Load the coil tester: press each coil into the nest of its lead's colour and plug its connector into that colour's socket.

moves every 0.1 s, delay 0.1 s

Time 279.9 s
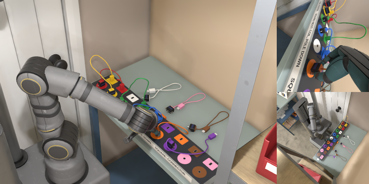C541 R520731470545588511483496599011t512522604i513555605m506538553e434658449

R503500500497500516500
R502500500498500511500
hold
hold
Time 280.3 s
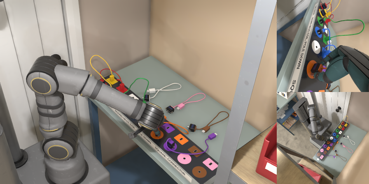C541 R520731471531595508484497599011t512522604i513555605m506538553e441657450

hold
hold
R500501500t503523492i504478492
R500503500500500498500t504530488i505472487
R500504500t504530487i505471486
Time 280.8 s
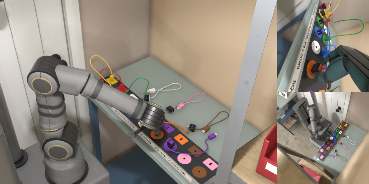C541 R520731471530595508484497599011t512522604i513555605m506538553e441657450

R500506500t505530487
R500507500
R500508500500500500500
R501509500
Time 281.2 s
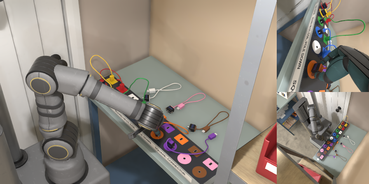C541 R520731470532594508484497599010t510523604i514554605m506538553e441657450

hold
hold
hold
R501506500500500500500t503516496i502484495
R501504500t501500500i500499500
